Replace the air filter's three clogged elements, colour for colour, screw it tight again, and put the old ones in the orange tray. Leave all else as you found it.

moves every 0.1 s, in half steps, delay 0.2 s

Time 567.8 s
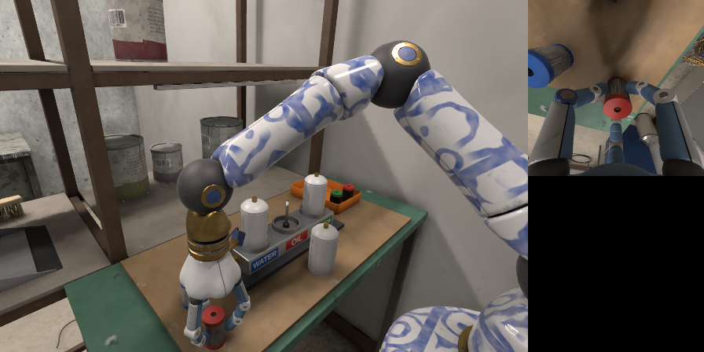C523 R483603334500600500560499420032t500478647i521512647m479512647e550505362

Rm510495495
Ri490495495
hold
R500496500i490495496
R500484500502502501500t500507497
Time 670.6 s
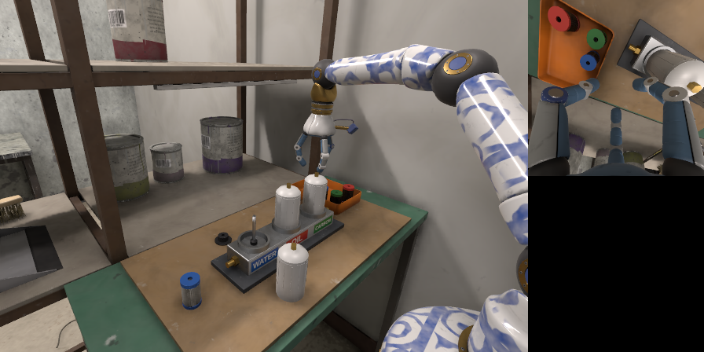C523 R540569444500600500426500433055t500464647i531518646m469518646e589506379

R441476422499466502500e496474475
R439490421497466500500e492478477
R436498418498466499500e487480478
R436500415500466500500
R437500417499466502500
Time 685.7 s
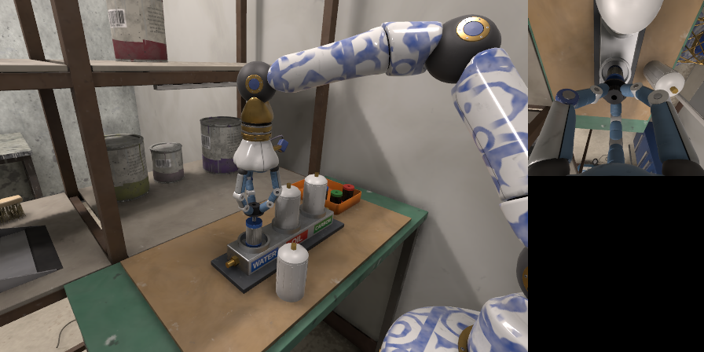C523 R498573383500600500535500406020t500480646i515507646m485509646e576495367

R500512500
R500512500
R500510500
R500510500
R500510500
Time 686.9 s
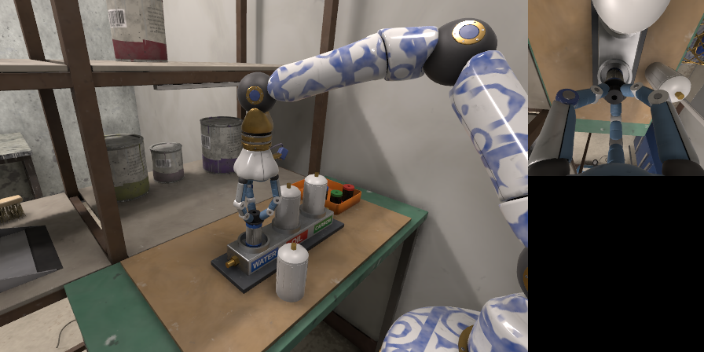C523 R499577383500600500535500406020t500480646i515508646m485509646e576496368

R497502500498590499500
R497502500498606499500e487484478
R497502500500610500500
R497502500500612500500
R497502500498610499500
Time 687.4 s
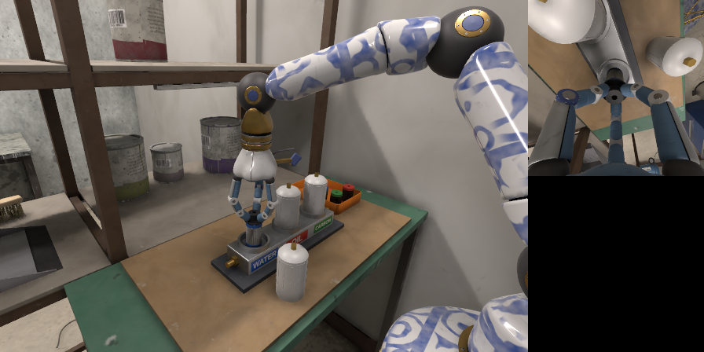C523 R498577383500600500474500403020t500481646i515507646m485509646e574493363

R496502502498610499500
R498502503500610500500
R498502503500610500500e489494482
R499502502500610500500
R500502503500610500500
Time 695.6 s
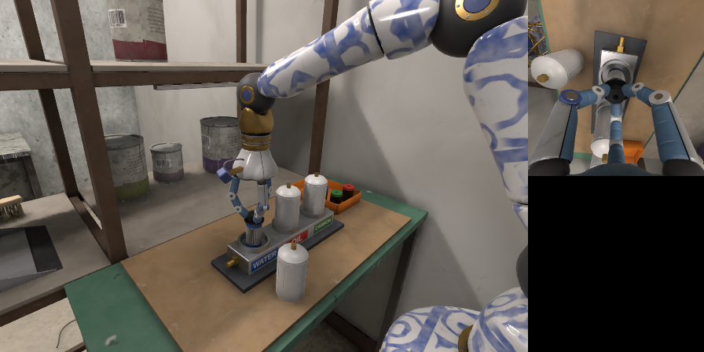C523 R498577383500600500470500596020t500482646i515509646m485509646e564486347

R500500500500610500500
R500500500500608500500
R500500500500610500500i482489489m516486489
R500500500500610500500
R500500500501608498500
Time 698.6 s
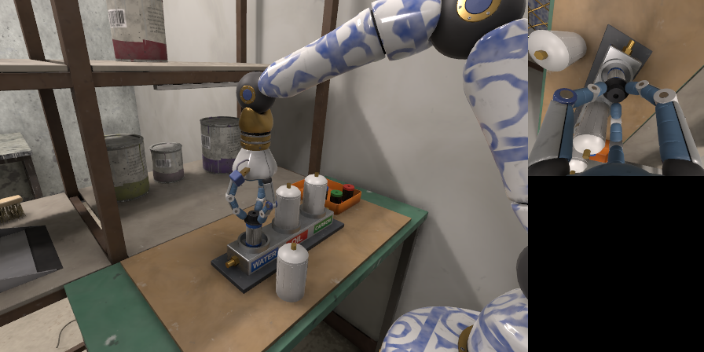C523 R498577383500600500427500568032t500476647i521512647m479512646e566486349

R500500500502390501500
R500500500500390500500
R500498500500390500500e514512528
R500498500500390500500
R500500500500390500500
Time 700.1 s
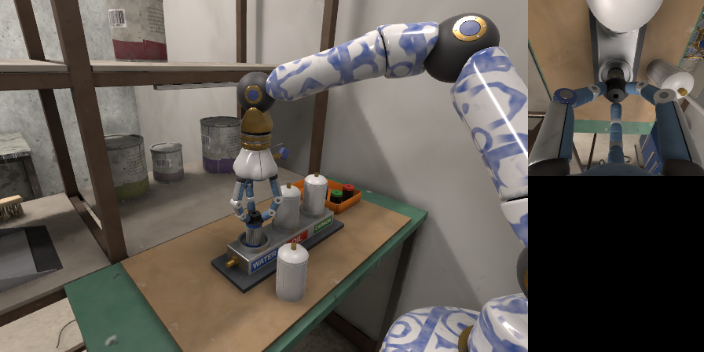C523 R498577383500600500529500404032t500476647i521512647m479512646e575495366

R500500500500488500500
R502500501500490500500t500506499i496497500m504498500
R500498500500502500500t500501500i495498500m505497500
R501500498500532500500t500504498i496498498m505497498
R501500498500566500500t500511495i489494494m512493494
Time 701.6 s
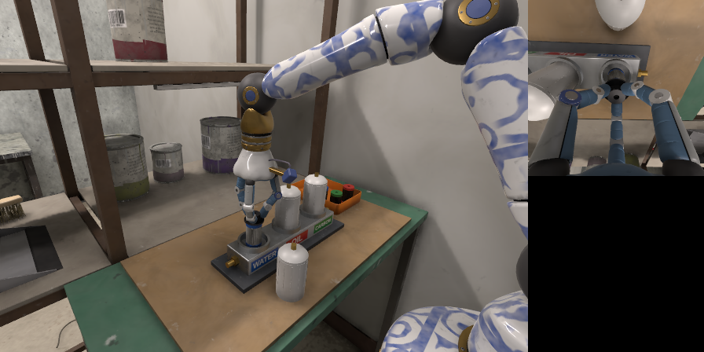C523 R498578383500600500404500473020t500483646i516507646m485510646e569488355

R499498502500610500500
R499498502501610498500
R499498502501610498500
R499498502500610500500e492496487
R499498502500610500500i480494489
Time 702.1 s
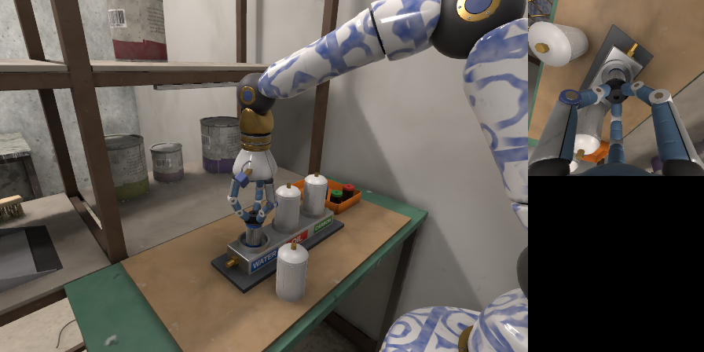C523 R498578383501600500435500576020t500482646i516507646m485510646e565486349

R500498503500610500500
R502498501500610500500
R502498501500608500500
R502498501501610498500
R502498501501610498500
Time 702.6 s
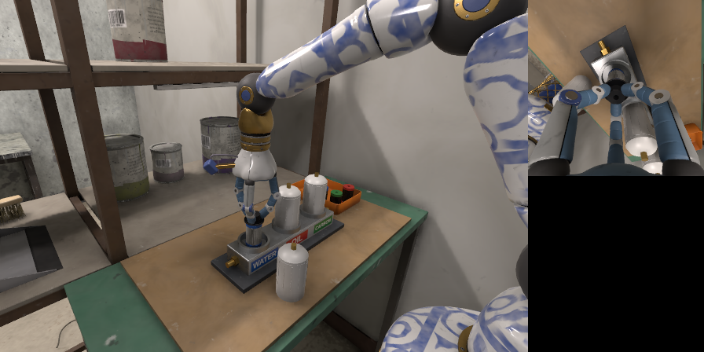C523 R498578383500600500531500595020t500482646i515508645m484509646e563485344

R502500501500610500500
R502498501500606500500
R502498501500598500500e496500492
R500498500500580500500
R503498500500548500500
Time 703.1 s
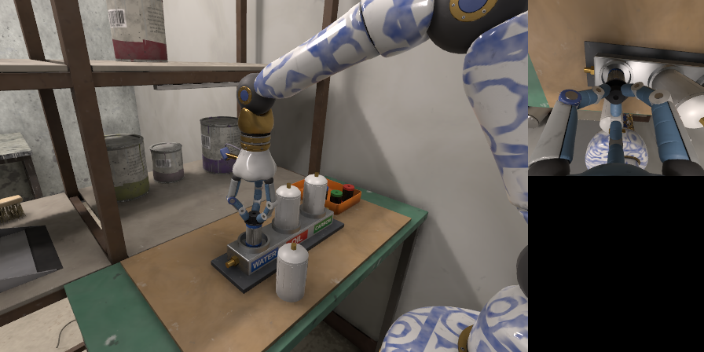C523 R498578383500600500597500524020t500483646i515508645m484509646e560485340

hold
hold
hold
Rt500508497i490497496m509493495
R501498498500492500500t500499500i499500500m501500500
R501498498500482500500i501500500m499500500
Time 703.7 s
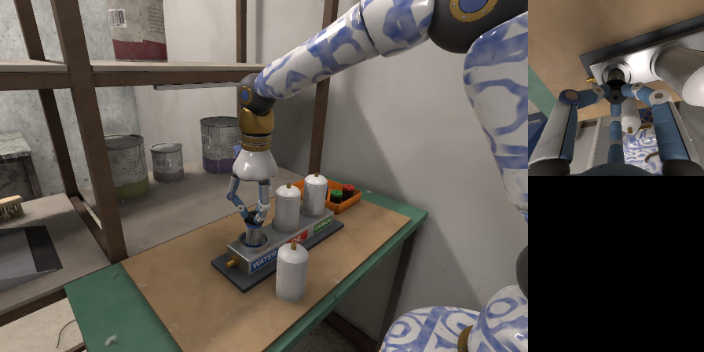C523 R498578383500600500600500495020t500482646i515508645m484509646e559485339

R500498500500466500500t500499500i501501500m499501500
R500500500500436500500t500499499i501501499m498501499
R500500500500406500500t500498499i502501499m498502499
R500500500500394500500t500497499i503501499m497502499
R500498500500392500500i503501500m498502500
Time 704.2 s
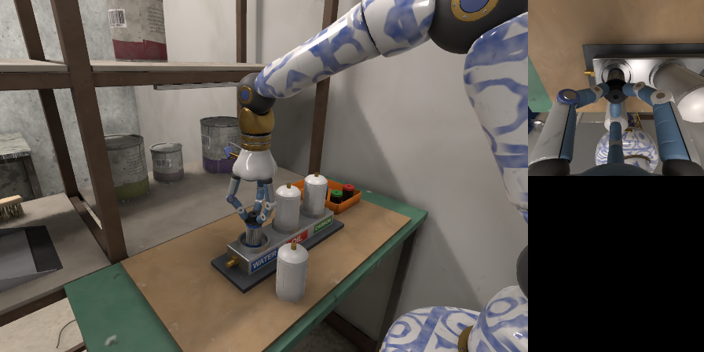C523 R498578383500600500595500532025t500480646i517510646m481510646e560485340

R501500498500390500500
R500500500500390500500t500498501i501501501
R500500500500392500500i501501501m500500501
R500500500499392502500
R500500500499392502500e516502522
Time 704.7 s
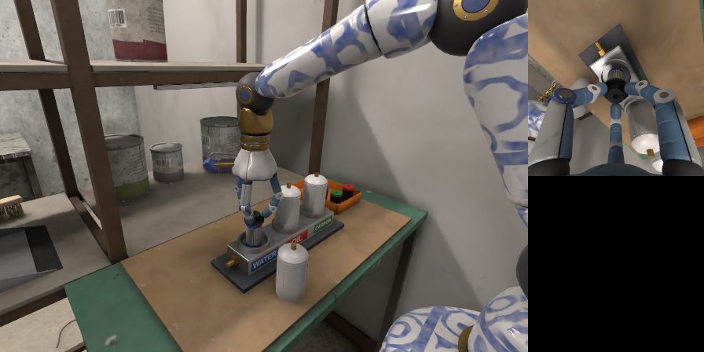C523 R498577383501600500522500597032t500476646i520511646m479512646e562486344

R500498500500392500500
R502498501502392501500
R500500500502390501500
R500500500500390500500
R500500500500392500500
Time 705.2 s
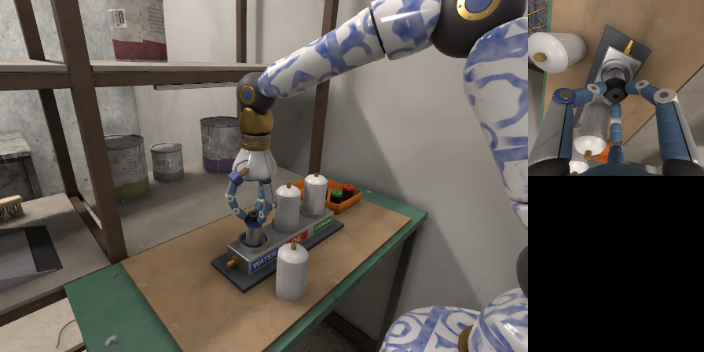C523 R498577383500600501429499570033t500475647i521512646m479512647e565486348

R500500500500392500500
R500498500500390500500e515510526
R500498500500390500500
R502500501499392502500
R501500498499392502500
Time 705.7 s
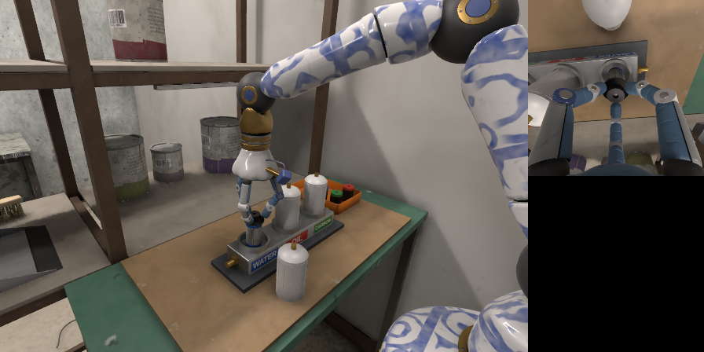C523 R498577383500600501403500475033t500475647i521512646m479512647e569488354

R500500500500390500500
R500500500502390501500
R500500500502392501500
R500500500500398500500e515520531
R500500500500408500500
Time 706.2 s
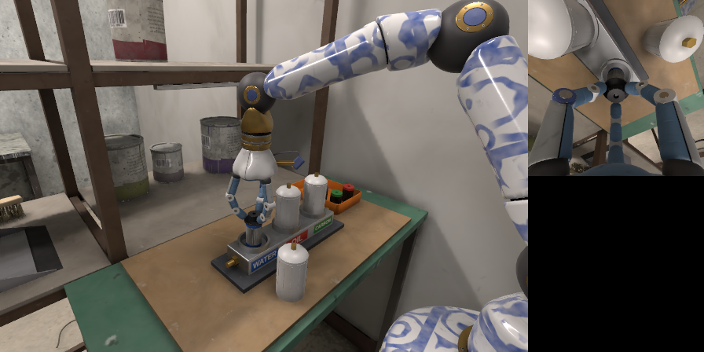C523 R498577383500600500461500408033t500475647i521512646m479512647e572491360

R500500500500444500500
R501498498500480500500
hold
R500500500
R500500500500500500500t500503500i498499500m503499500
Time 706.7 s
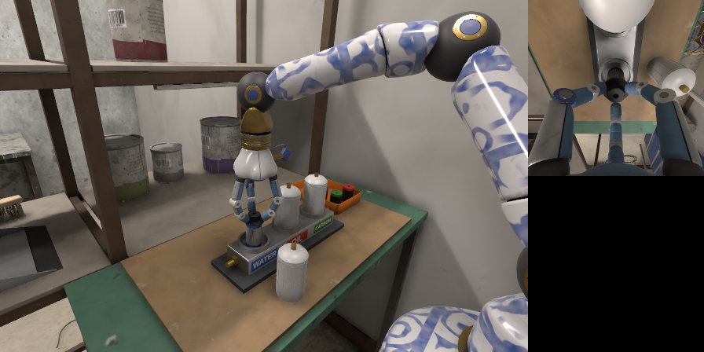C523 R498577383500600500524500403033t500475647i521512646m479512647e574494365

R500500500500494500500t500505500i496498500m505498500
R500500500500488500500t500505500m505497500
Rt500505500i496498500m505497500
R500500500500502500500t500505500i496498501m501499500
R500500500500532500500t500501499i499499500m502499499
R500500500500566500500t500507497i492495496m510494495
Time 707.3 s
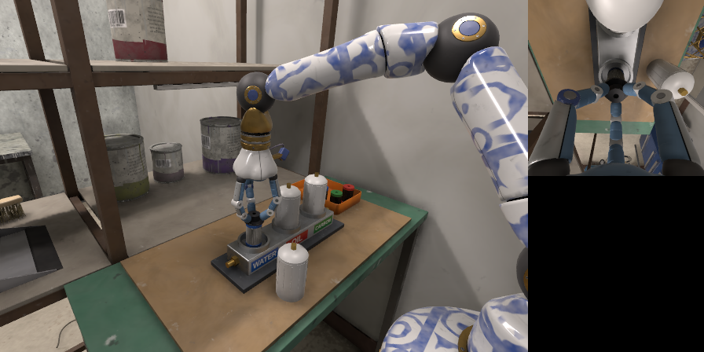C523 R498577383500600500529500404024t500480647i518510646m483510647e574495366

R500502500500594500500t500512493i485492490m517489490
R500500500500608500500t500516492i481490488m520487488
R500500500500614500500t500516492i480490488
R500498500500616500500e488488476
R501498498498616499500i480491489
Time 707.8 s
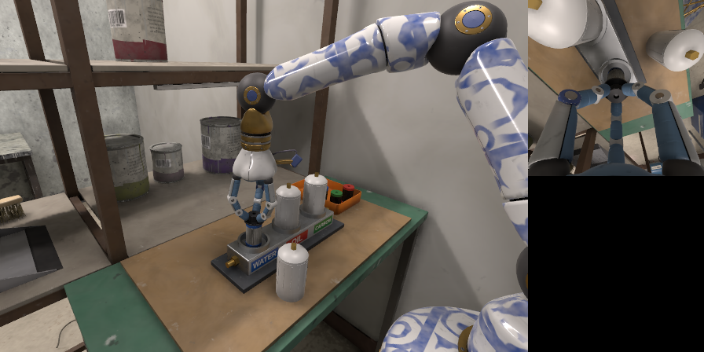C523 R498578383500600500465500406020t500482646i516509646m485510646e572491360

R501498498498616499500
R500500500498618499500
R500500500498618499500
R500498500501616498500
R498500499501618498500
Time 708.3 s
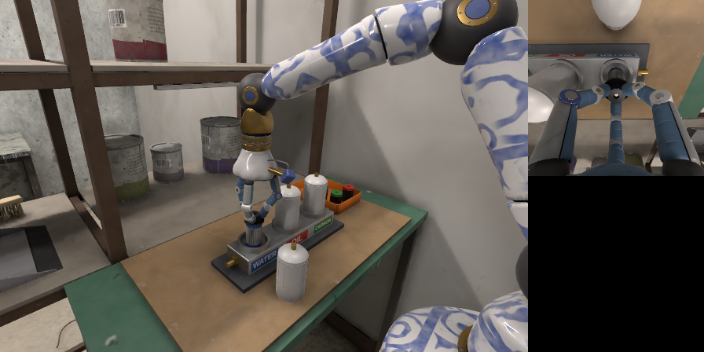C523 R498578383500600500403500477020t500482646i516509646m485509646e569488354

R498500499500618500500
R500500500500616500500e491496486
R500500500500616500500
R497500500500616500500
R497500500500616500500
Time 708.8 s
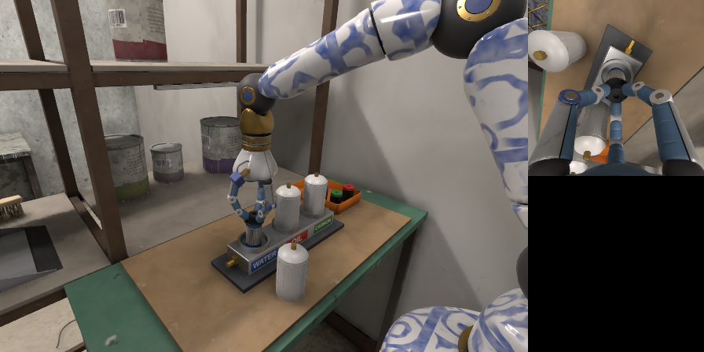C523 R498578383500600500444500583020t500482646i516509646m485509646e565486348

R499500502500614500500
R499500502500606500500
R499500502500594500500
R499500502500578500500
R499500502500564500500
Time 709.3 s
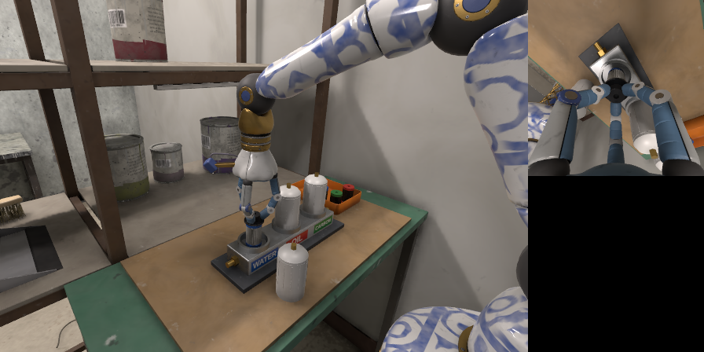C523 R498578383500600500544500590020t500482646i516509646m484509646e562485343

R499500502500552500500
R499500502500548500500
R499500502500546500500
R499500502500546500500
R500500503500546500500e500500500
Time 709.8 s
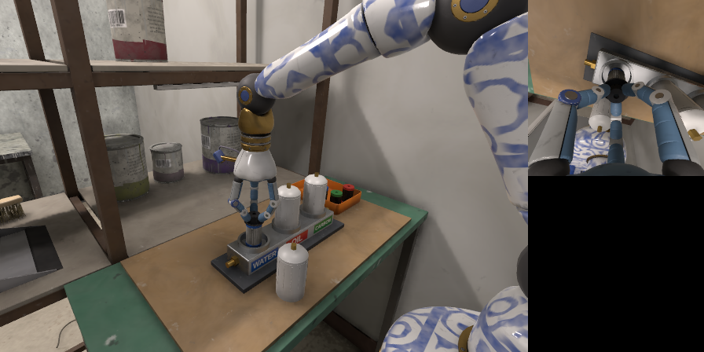C523 R498578383500600499587500550020t500482646i516508646m485509646e560485340

R500500503501544498500
R500500503501542498500i479493489m517486489
R499500504500538500500
R501500506500524500500i477494488m515484489
R502500504
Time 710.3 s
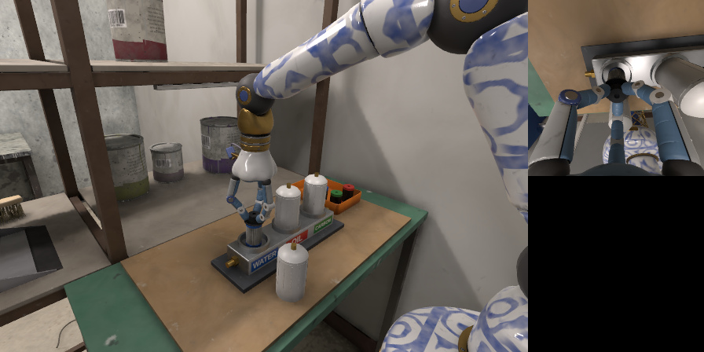C523 R498578383500600500599500511020t500483646i518507646m487511646e559485339

hold
Ri476496488m514482489
R500500500
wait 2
Rt501515493i476497488m513481489
Rt501513494i479497490m512484491
R500500503500498500500t500505498i491499497m505493497
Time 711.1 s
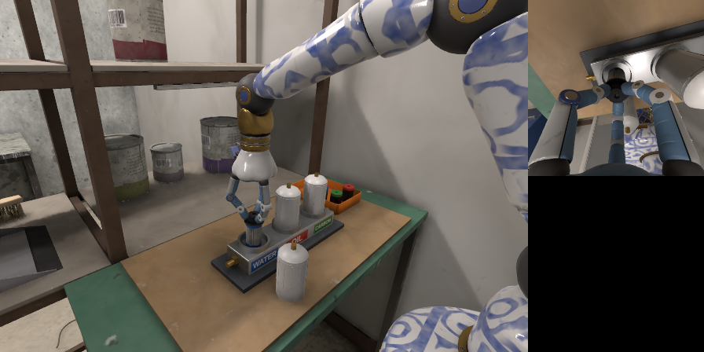C523 R498578383500600500600500501020t500482646i518507646m487512646e559485339

R502500504500496500500t500499500i501500500m500501500
Rt500499500m499501500
R500498503t500499500i502501500m499501500
R502496501500500500500t500499499i502502500m499500499
R502494501t500496499i504503500m497502499
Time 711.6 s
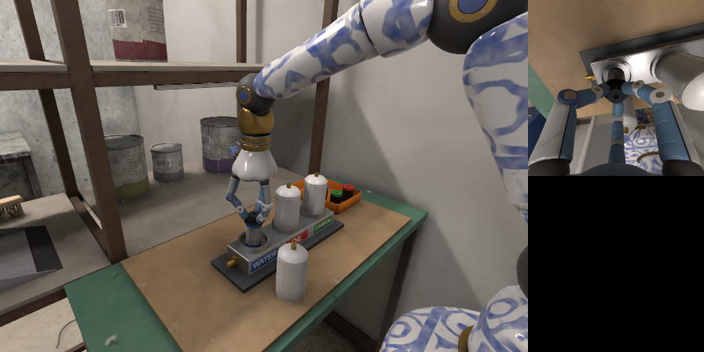C523 R498578383500600500600500503024t500480647i519507646m485513647e559485339

R500488500500498500500t500489499i508507500m490504499
R501480498500494500500t500483500i512509501m483506500
R505476494500478500500t500482501i515511501m482507501
R509478492500454500500t500482501i517511501m482508501
R513482485500428500500t500486500i514509500m487507500
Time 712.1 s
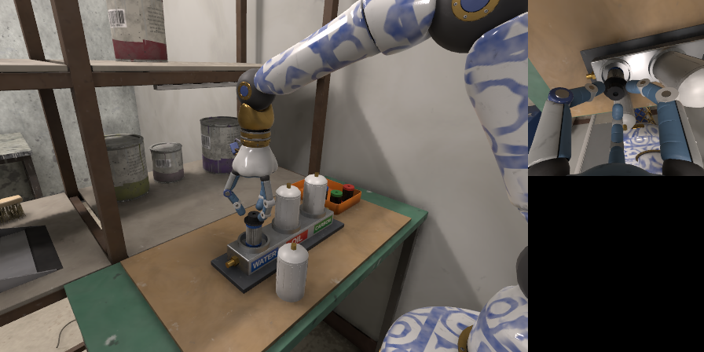C523 R498576383500600500600500504037t500473646i524511646m479515646e560485339

R520486480500406500500t500491500i509506500
R526490472500394500500
R531496468500390500500m498501500
R533500465500390500500
R533502465500392500500
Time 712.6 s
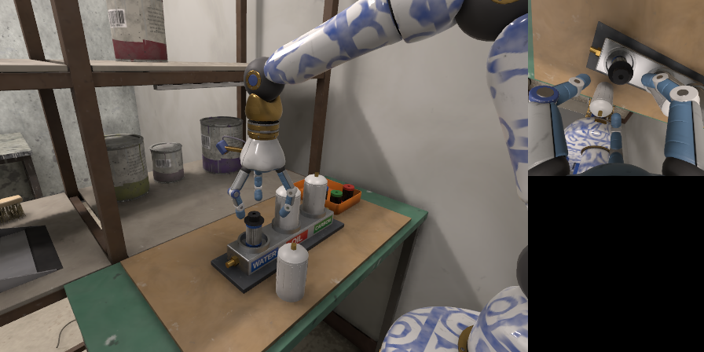C523 R502571378500600500573500568083t500450647i543525647m458525646e566481336

R532504466498392499500
R530506470498390499500
R526510472498392499500
R525514473500392500500
R523514475500408500500
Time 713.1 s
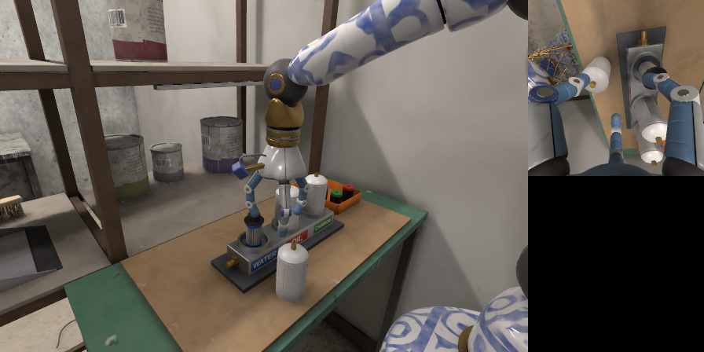C523 R511572369500600501479499598084t500450647i544525647m457525647e575477331

R520514480500426500500
R516512482498454499500
R513510485498480499500
R510504490
R505502496500498500500
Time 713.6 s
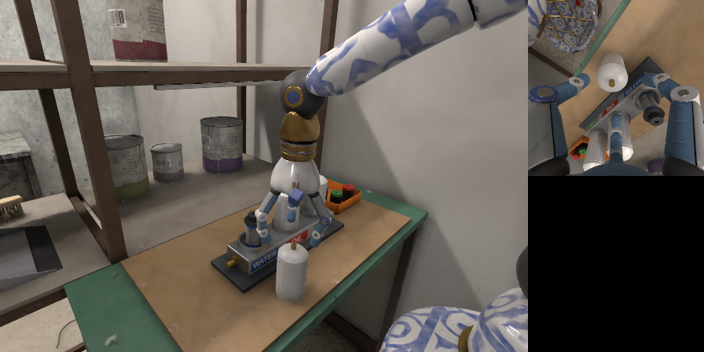C523 R517576363500600501418500557084t500450647i544525647m457525647e579475327

R500500500
hold
hold
hold
R500510500t500505500i496498500m504498500
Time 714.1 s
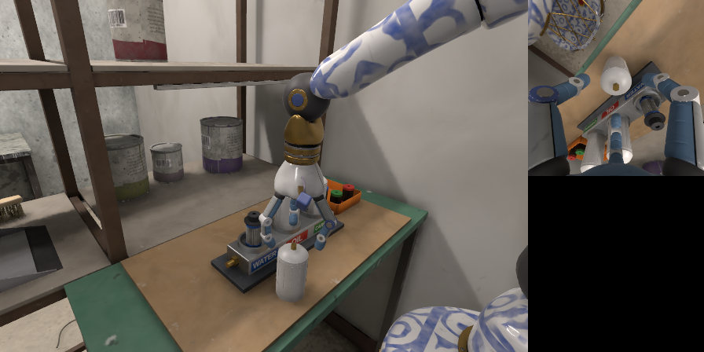C523 R518576362500600500416500554084t500450647i544525647m457525647e580475326

R500522500m504497500
R500538500t500505500m504497500
R500548500t500505500i496497500m504497500
R500552500t500505500i496497500m504498500
R502546501t500505500i495497500m504498500
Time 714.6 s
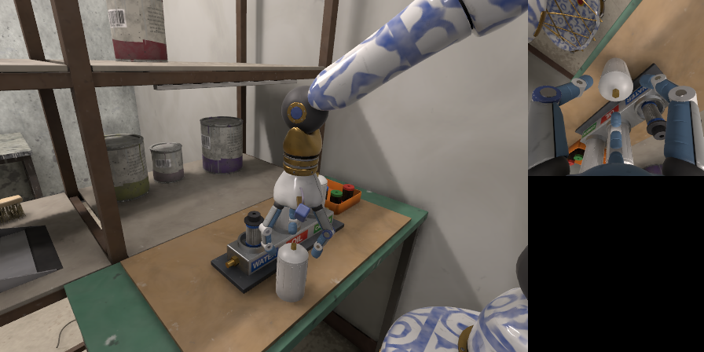C523 R518582362500600500416500554075t500455647i540523647m460523647e578476328

R503534500t500505500i495497500m504498500
R500520500t500505500i495497500m504498500
R500508500t500505500i495497500m504498500
Rt500505500i495497500m504498500
R500500500t500500499i495497500m504497500
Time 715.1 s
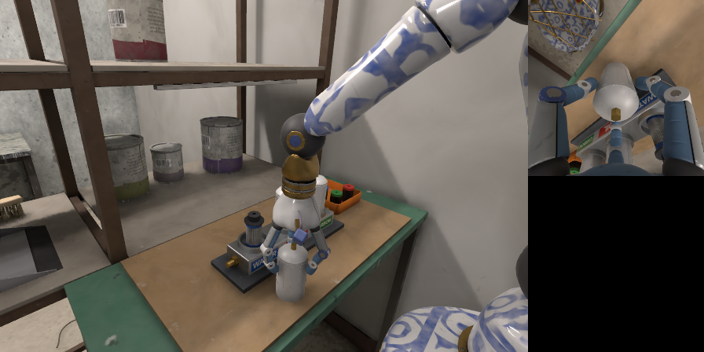C523 R518592362500600500416500554061t500463647i534519647m466520647e574478333

Rt500499500i499500500m504497500
Rt500502500i498499499m501500500
Rt500515496i484491494m515492495
Rt500527491i469482485m528484487
Rt500533485i461477476m538478477
R500498500
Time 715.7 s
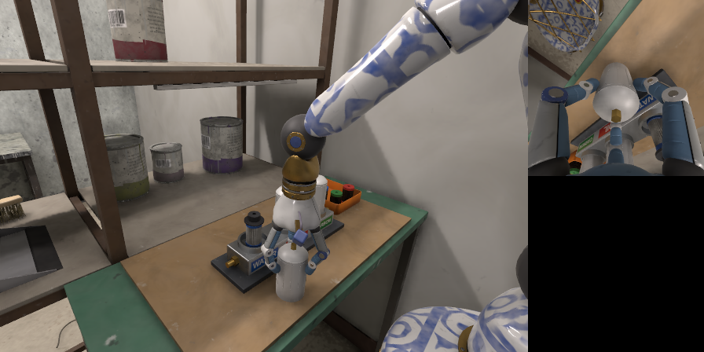C523 R518592362500600500416500554054t500465646i531518647m470518646e574478333

R500488500m537479478
R500476500500494500500m536479479
R499466502500472500500
R495458506500446500500
R490450510500422500500
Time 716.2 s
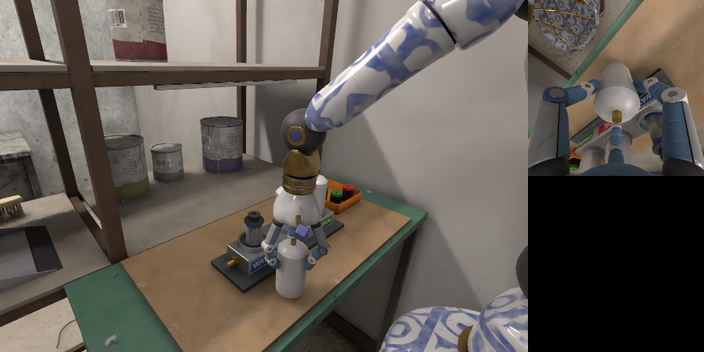C523 R518589362500600500414500550052t500467646i530518646m471517646e575477332

R487446515500402500500
R481444519500392500500
R479444522500390500500i463475477
R479444522500390500500
R478446523500392500500
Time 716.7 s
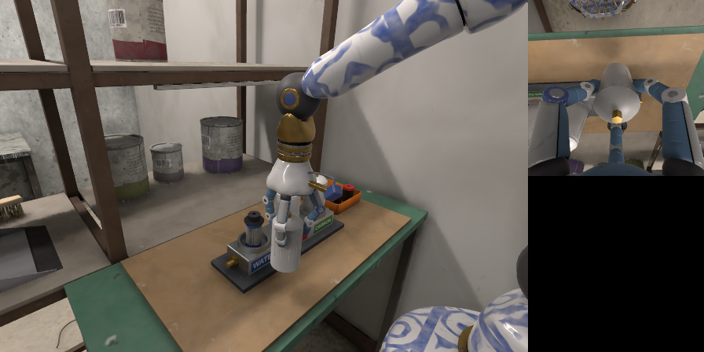C523 R514575366500600500405500470052t500467646i530518646m471517646e578476331

R478446523500390500500e502506524
R478448523502390501500
R482454521500390503500
R481460519500390500500
R479472522500390500500
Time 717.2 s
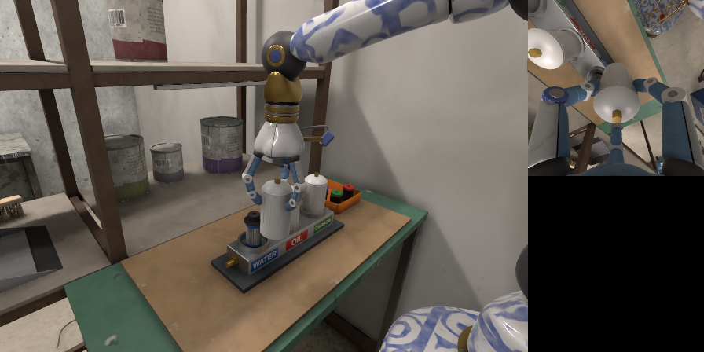C523 R509560372500600500476500403052t500467646i530518646m471517646e579477335

R477484525502392501500
R474492528502398501500
R472496529502408501500
R474500528499432502500
R481502523499460502500
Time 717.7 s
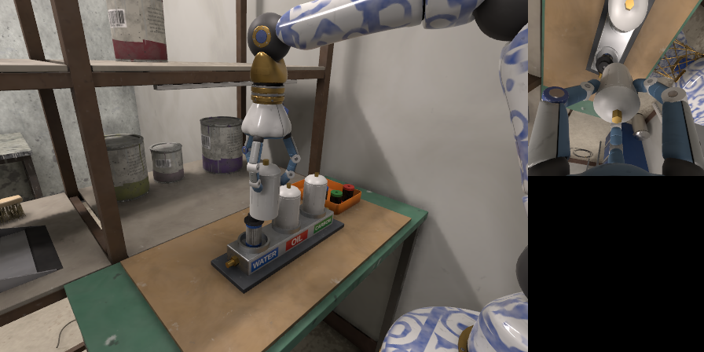C523 R503555378500600500561500421052t500467646i530518646m471517646e576481344

R487500515502482501500
R490500510
R494500505500500500500
hold
R500498500
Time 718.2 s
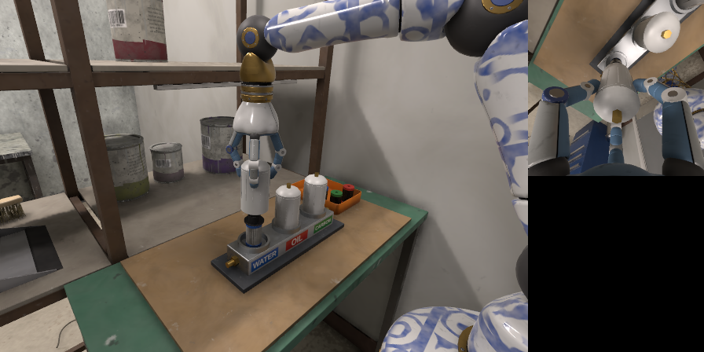C523 R498555383500600500585500447052t500467646i530518646m471517646e573485352

hold
hold
hold
R500510500
R502522501i463474477m536479478
R502536501
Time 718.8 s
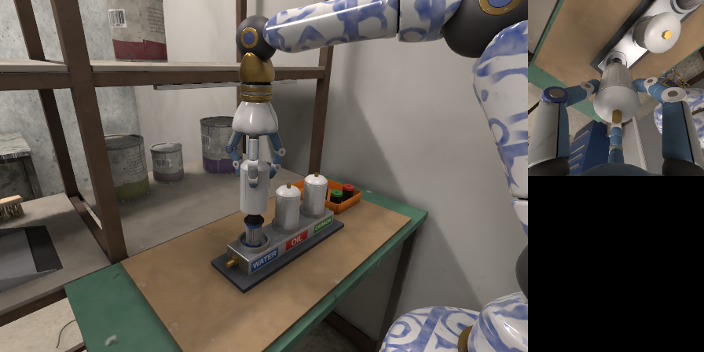C523 R498555383500600500585500447052t500467646i530518646m471517646e572486352

R501548498
R500554500
R500552500
R501542498
R501526498
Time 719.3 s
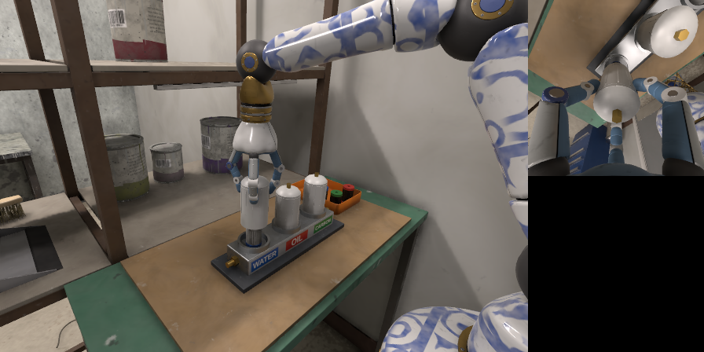C523 R498566383500600500585500447052t500467646i531517646m471518646e572487354

R500512500
hold
hold
hold
R502502501
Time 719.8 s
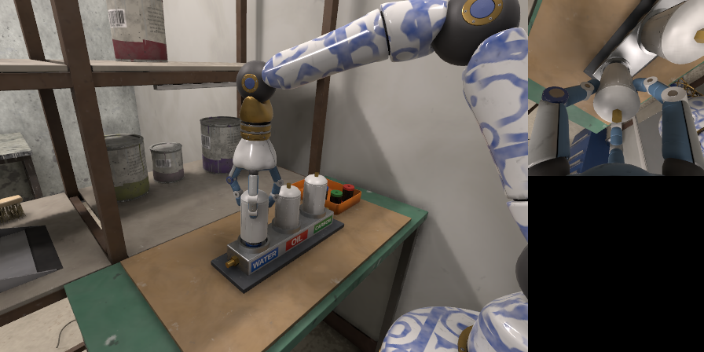C523 R498573383500600500585500447052t500467646i531517646m471518646e571488356

R500506503
R500510503
R500514500
R501516498
R500514500
R500508500
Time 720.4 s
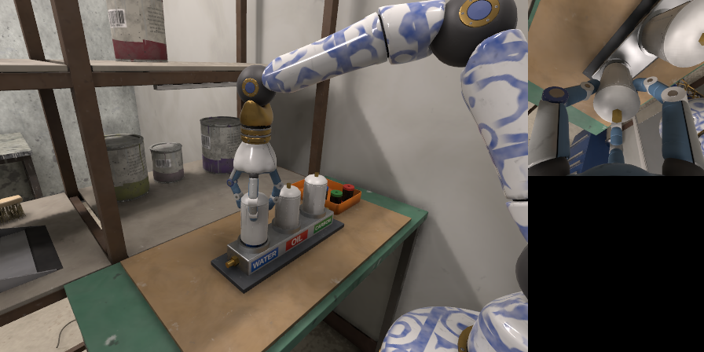C523 R498575384500600500585500447052t500467646i531517646m471518646e571489356

R500504497500502500500i463475477m535478479
R502500501502518501500
R500500503500536500500
R499500502500558500500
R499502502500580500500
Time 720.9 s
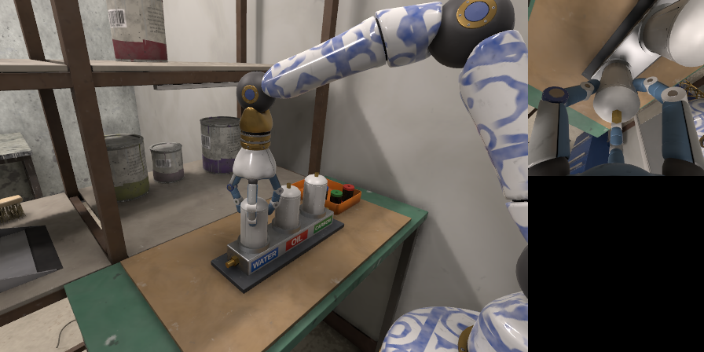C523 R498577383500600500582500443052t500467646i530517646m471518646e570489356

R500502500500598500500
R499502502497610500500
R500502503497614500500
R500502503500612500500
R502502501500614500500
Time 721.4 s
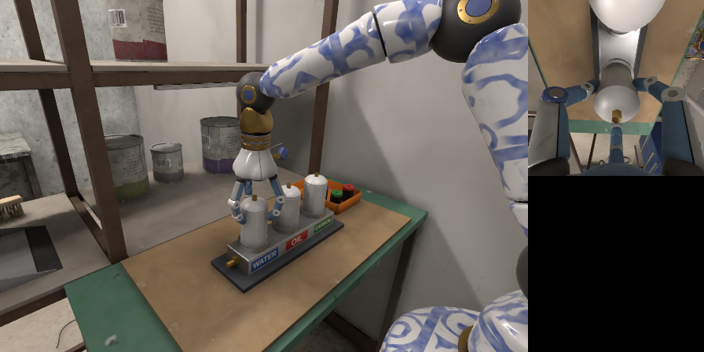C523 R498577383500600500519500402052t500467646i531517646m472518646e567487352

R502502501500612500500
R502502501498614499500
R502502501498614499500i462476478m534477479
R502502501500614500500
R500502500500612500500
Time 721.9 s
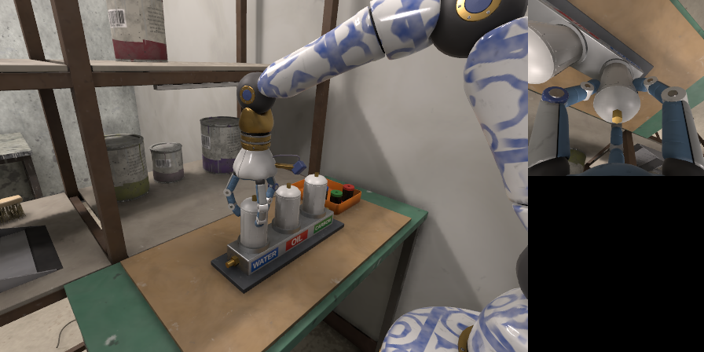C523 R498577383500600500424500434052t500467646i531517646m472518646e564486346

R500502500500612500500
R500502500500614500500
R500502500500612500500
R500502500500612500500
R500502500500614500500
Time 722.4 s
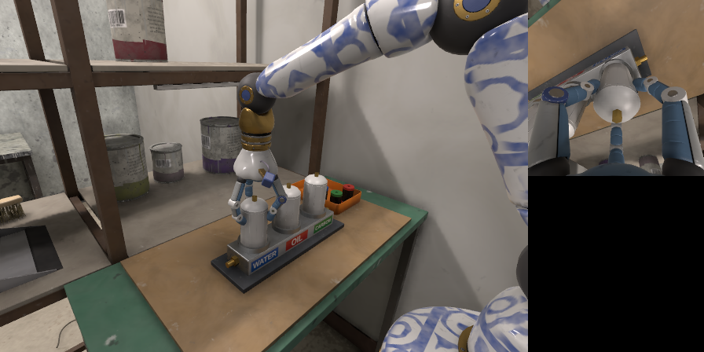C523 R498577383500600500403500524052t500467646i531517646m471518646e561485342

R500502500500614500500
R500502500501612498500
R500502500500612497500
R500502500500612500500
R500502500500612500500
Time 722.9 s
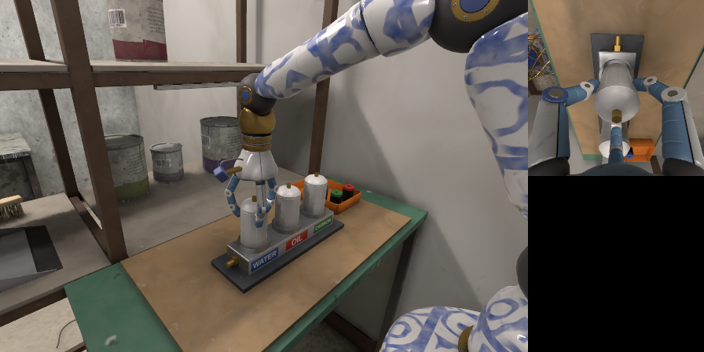C523 R498578383500600500483500599052t500466646i531517646m471517646e558485338

R498502499500614500500
R497502500498614499500
R499502502498612499500
R499502502500614500500
R499502502501612498500e490502490
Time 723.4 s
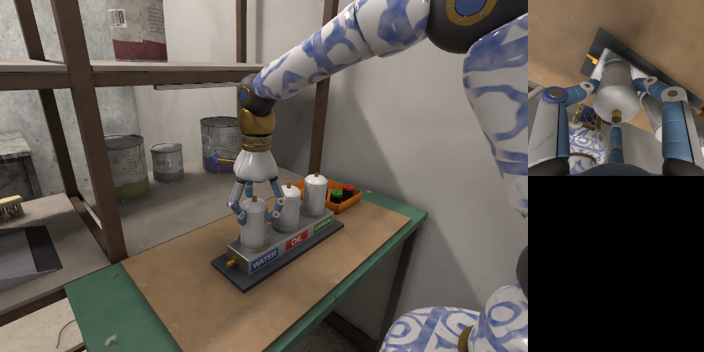C523 R498578383500600500577500564052t500466646i531517646m471517646e555485334

R499502502498610499500
R499500502500600500500
R499500502500584500500
R499500502500564500500i462477477m533476479
R500500503500546500500
